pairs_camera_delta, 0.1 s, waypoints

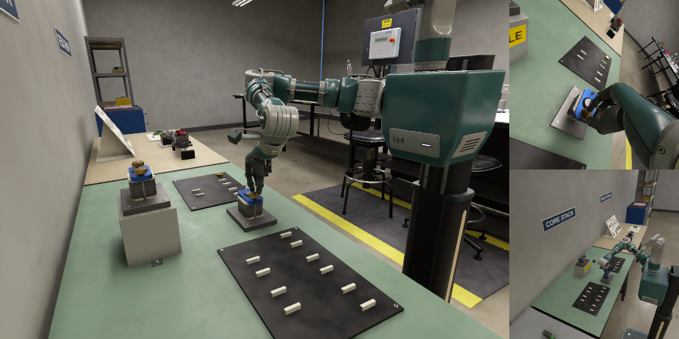R 6 51 784, 4 95 32, -40 -28 87, 2, tips 14 37 125, 24 58 125, 4 50 124, -10 40 66, -21 40 59. Base. Camera 390, -3 -95 -31

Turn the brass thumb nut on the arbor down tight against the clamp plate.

position x=-4 y=+1 z=+2 rotation rx=-1.7 ry=-39.5 rz=-13.3 grip=+3 thumb thumb_x=+1 thumb_y=+0 thumb_z=+0 index index_x=+0 index_y=+0 index_z=+0 middle middle_x=+2 middle_y=+6 middle_z=+2 ring ring_x=+0 ring_y=+0 ring_z=+0 little little_x=-1 little_y=+0 little_z=-1 | base forward=+0 left=+0 turn_left=+0.0
